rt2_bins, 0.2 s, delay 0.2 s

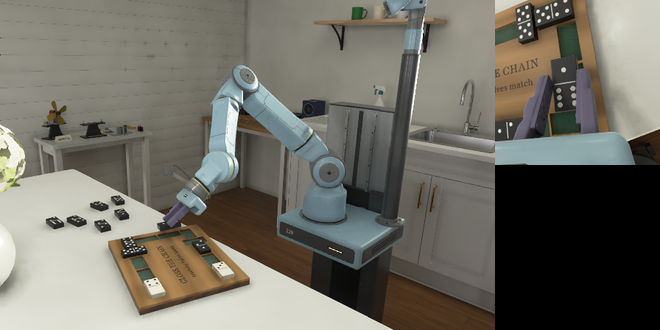R 636 -103 58, 76 -18 -62, -31 -95 -10, 27. Base. Camera 1201 719 488, -69 -67 -27, -70 72 3

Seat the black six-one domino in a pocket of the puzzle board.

0 128 128 128 128 128 128 167 128 128 128
